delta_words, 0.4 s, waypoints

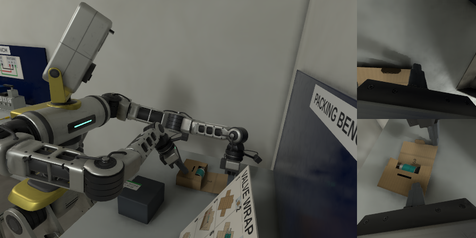R 50 462 709, 59 80 10, 17 0 -99, 0. L 215 498 646, -8 96 -26, -31 -28 -91, 0. Base. Camera 1382, 2 33 94, 100 -5 0

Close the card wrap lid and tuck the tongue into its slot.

R down 7 tipleft 1 L left 10 up 31 away 3 tipaway 0
